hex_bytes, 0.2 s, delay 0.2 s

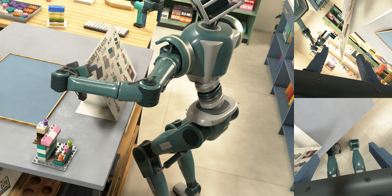R 118 730 1771, 0 100 0, 67 0 74, 110. L -143 729 1212, 32 27 91, -86 49 15, 63. Base. Camera 979, 7 57 82, 99 -13 0

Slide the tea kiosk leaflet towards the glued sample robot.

80080080080080080000088873F793800800800454800800800
